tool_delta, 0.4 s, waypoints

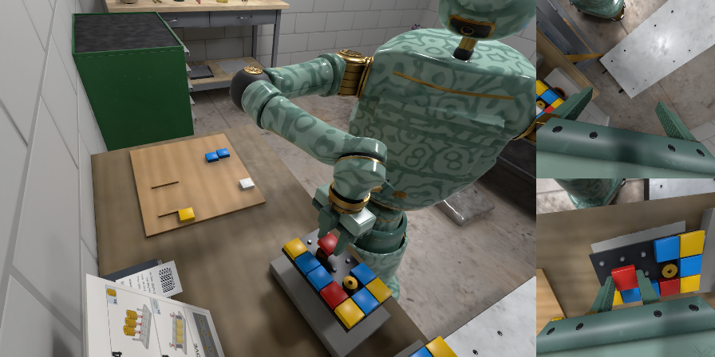R 166 480 351, 0 100 0, 55 0 -83, 37. L 612 368 142, 0 100 0, 92 0 -40, 110. Base. Camera 625, 5 67 74, 100 -7 0

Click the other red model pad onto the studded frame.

R524499514500500500490 L500500500 B500500500
